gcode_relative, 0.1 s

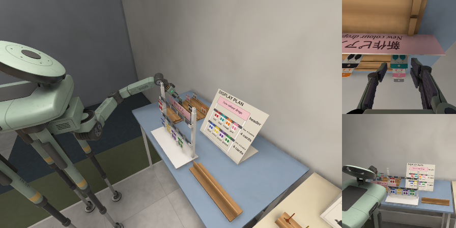R 865 266 93, 58 11 -81, -19 98 0, 58. Base. Camera 499 -782 747, 22 77 -60, 95 -32 -7

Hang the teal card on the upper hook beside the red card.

G91 G1 X3.1 Y0.5 Z-5.0
